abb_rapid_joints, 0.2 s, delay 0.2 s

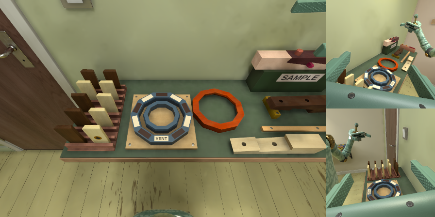R joints 38 47 10 106 -80 102 -82, 427 -264 345, 8 99 -7, 99 -7 16, 110. L joints 1 41 51 137 -83 88 -54, 336 288 326, 51 -86 -7, -86 -50 -5, 110. Torso joints 306. Base. Head 0 54. Camera 152 0 472, 59 0 -81, 0 -100 0
T_ROB_R: MoveAbsJ [38.2,47.4,10.0,105.8,-80.0,102.1,-82.3], vmax, fine, tool0;
T_ROB_R: g_MoveTo 110.0;
T_ROB_L: MoveAbsJ [1.5,41.0,51.2,137.0,-83.0,87.8,-54.3], vmax, fine, tool0;
T_ROB_L: g_MoveTo 110.0;
Set_torso [305.8];
Set_base [0.0,0.0,0.0];
Set_head [-0.1,53.6];

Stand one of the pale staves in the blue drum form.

T_ROB_R: MoveAbsJ [34.4,48.7,12.8,107.3,-80.2,101.7,-81.2], vmax, fine, tool0;
T_ROB_R: g_MoveTo 70.0;
T_ROB_L: MoveAbsJ [1.7,42.2,49.0,134.8,-83.4,87.8,-57.0], vmax, fine, tool0;
T_ROB_L: g_MoveTo 70.0;
Set_head [-0.1,53.9];
